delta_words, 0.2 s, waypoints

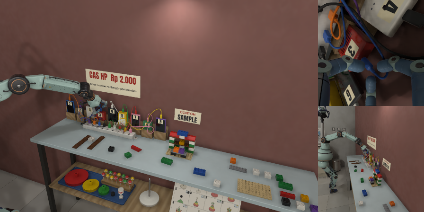R -396 679 1507, 23 77 60, 27 -64 72, 23, tips 0 -20 132, 17 10 133, -17 10 133. Base. Camera 829, 1 39 92, 100 -4 0

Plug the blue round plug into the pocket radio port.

R left 1 up 3 near 2t500499501i500500500m500500500 B500499500
